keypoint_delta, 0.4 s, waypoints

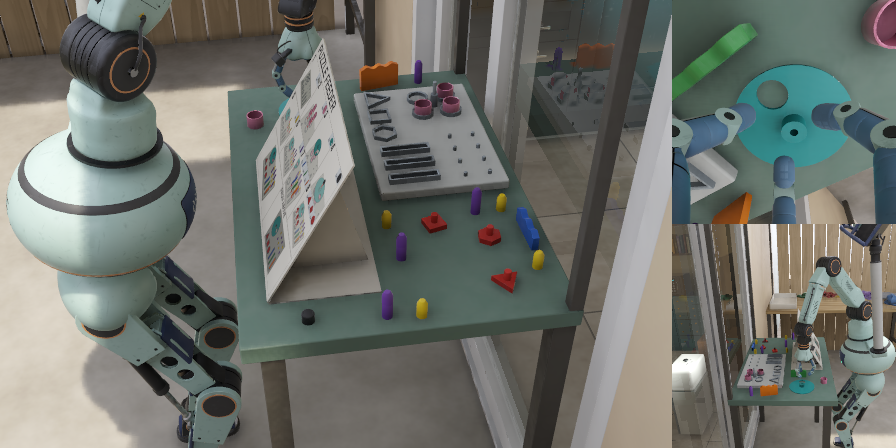R -98 907 1582, 1 100 0, -52 1 85, 48, tips 0 -32 146, 27 16 146, -27 16 147. Base. Camera 978, -2 63 78, 100 3 0

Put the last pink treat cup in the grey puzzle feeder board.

R396513473493501500500499504t500500500i500500501m500500500 B500500500
